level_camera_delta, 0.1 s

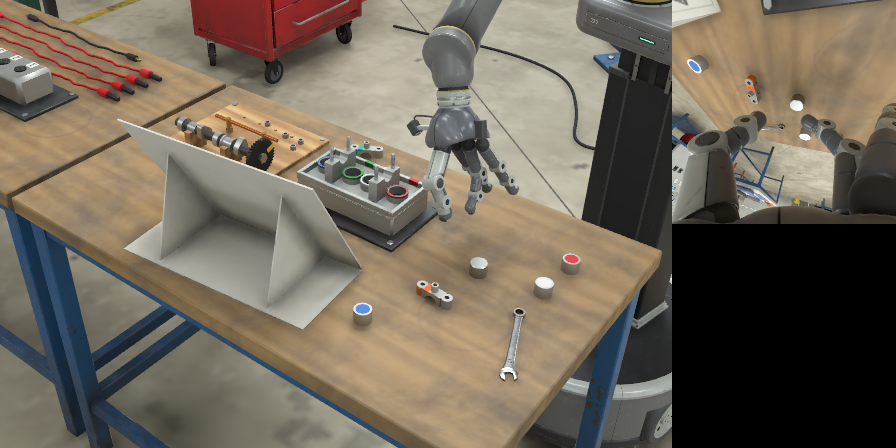R 209 876 1273, 6 91 -42, 72 25 65, 47, tips 0 -36 176, 30 124 157, 0 34 178, -30 124 157. Base. Camera 1803, -1 58 81, 100 1 0

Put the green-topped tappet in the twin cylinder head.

R507510493494510487499t500500500i500500500m500500500r500500500
